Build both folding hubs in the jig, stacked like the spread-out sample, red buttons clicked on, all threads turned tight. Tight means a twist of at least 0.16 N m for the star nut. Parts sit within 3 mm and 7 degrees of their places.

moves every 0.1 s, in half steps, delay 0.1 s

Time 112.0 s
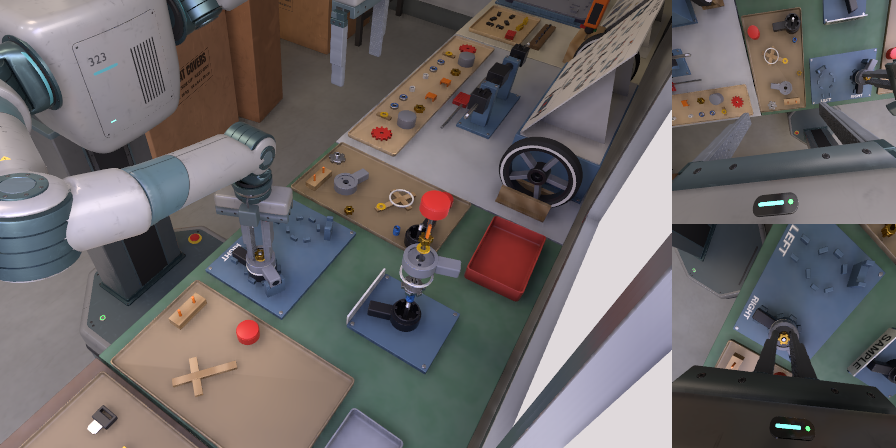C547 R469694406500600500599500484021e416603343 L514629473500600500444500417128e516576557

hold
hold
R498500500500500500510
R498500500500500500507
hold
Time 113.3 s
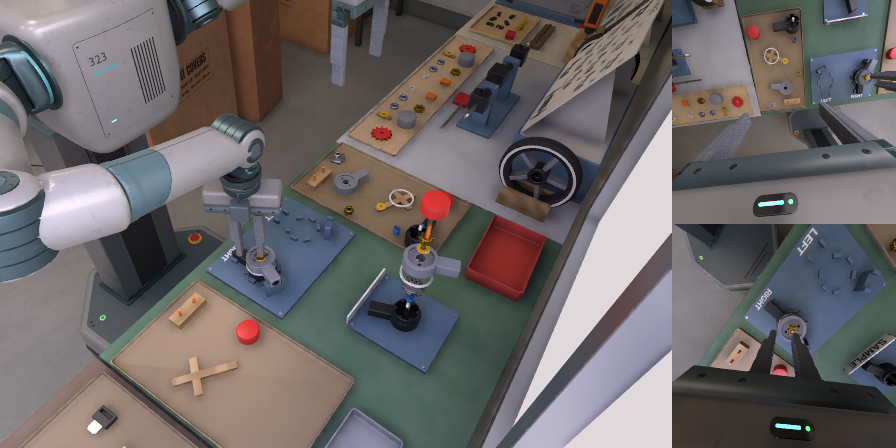C547 R463688402500600500600500503025e410600339 L515629473500600500444500417128e516576557

R367508423500372500500
R384522431500388502500e375530450
R413536451500416502500e408534466
R445546468500444502500e443532478
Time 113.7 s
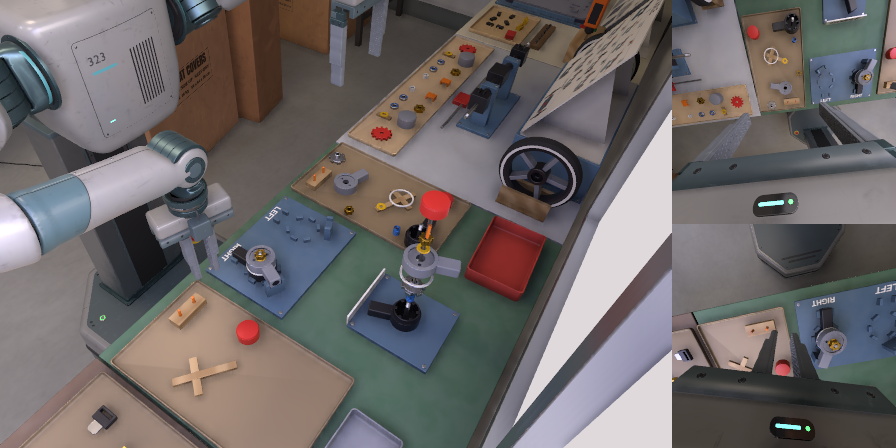C547 R441689389500600500572500569025e383604327 L514629473500600500444500417128e516576557

R468544484500468502500
R485532493
R494518499
hold
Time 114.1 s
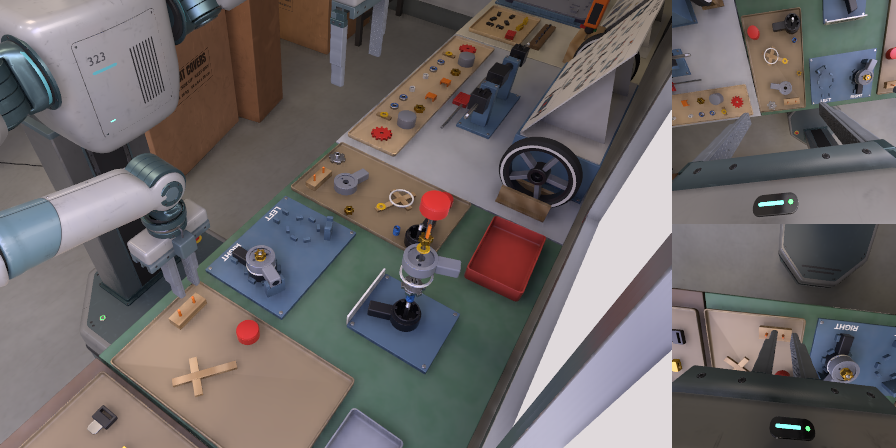C547 R436695386500600500558500581025e380607326 L514629473500600500444500417128e516576557

hold
hold
hold
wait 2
R500504500500500498492
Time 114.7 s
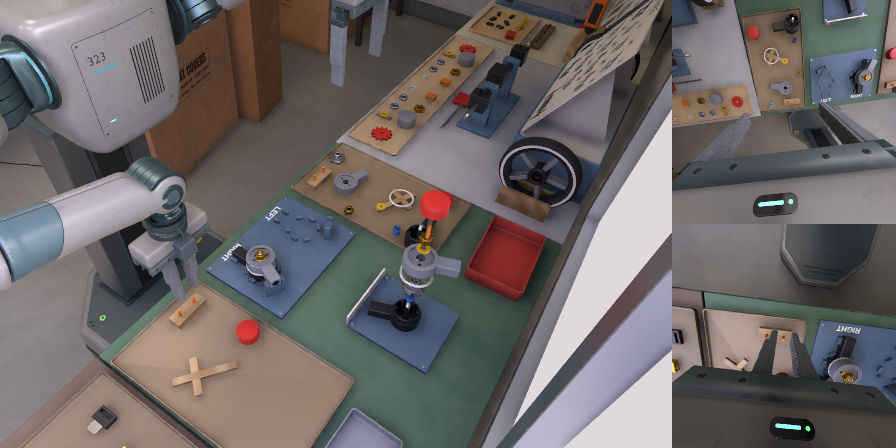C547 R436696386499600500558500582025e380608326 L514629473500600500444500417128e516576556

R500512500
R500524500
R500530500500500500500
R498528500
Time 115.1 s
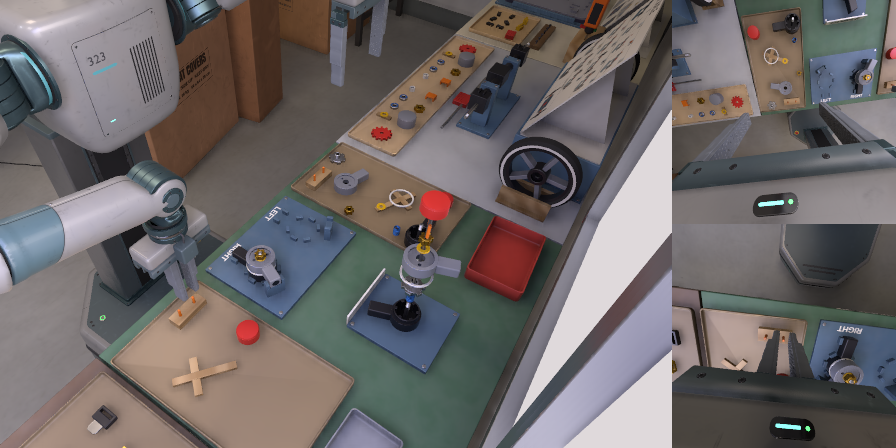C547 R436699386500600500557500582017e380609326 L514629473500600500444500417128e516576556

R498520500
hold
hold
hold
